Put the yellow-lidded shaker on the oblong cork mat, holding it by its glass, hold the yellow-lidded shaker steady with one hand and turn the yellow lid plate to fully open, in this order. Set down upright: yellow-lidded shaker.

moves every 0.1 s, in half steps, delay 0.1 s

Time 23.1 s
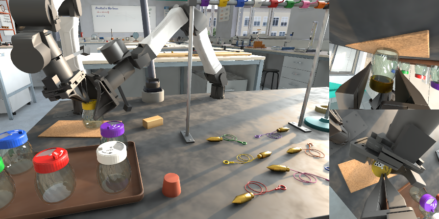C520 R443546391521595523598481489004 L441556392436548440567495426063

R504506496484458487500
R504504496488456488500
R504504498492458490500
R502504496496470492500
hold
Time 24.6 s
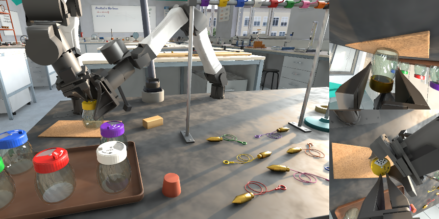C520 R444544391524595522591471528012 L441556392436548439567496426063

hold
R500496500500500500500
R498496498498500500511 L502502502
R487484485494500500500 L515492517500500498500
R475470475490500498517 L533478529
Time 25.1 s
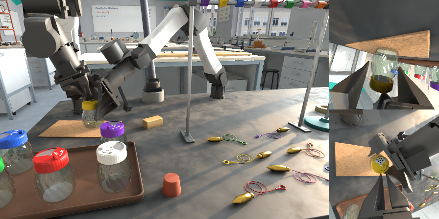C520 R444541390523595522591471529018 L441556393436548440567496426075

R465464467486500497500 L539458537
R463464467486500499520 L535442537498500502500
R463466469482500499500 L535436539
R465466471478500499520 L539438537
R465468471478500501500 L541442538
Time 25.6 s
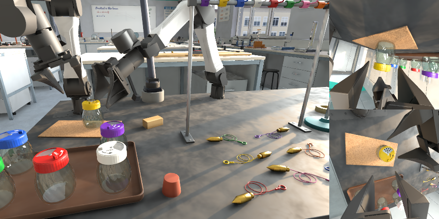C520 R436534383525596512591473532055 L449546400436548439567495426075

R469468473478498501500 L539448535
R479478483 L527466525
R488488496494500500500
hold
L504500504
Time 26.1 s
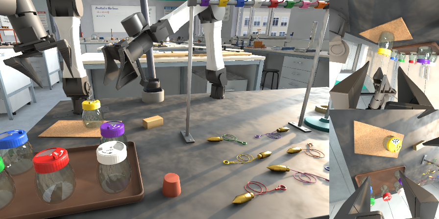C520 R431528378525597499591477535075 L455536406436547440567495426075

hold
hold
hold
hold
hold
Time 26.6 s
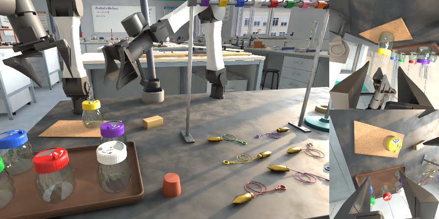C520 R430528378524597499591478535075 L456536406436548440567495426075

hold
hold
hold
hold
hold
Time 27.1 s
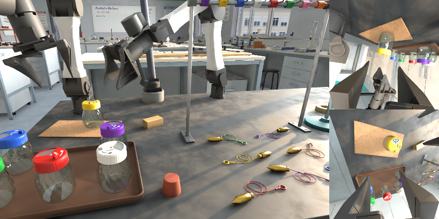C520 R430528378524597499591478535075 L456536406436548440567495426075

done
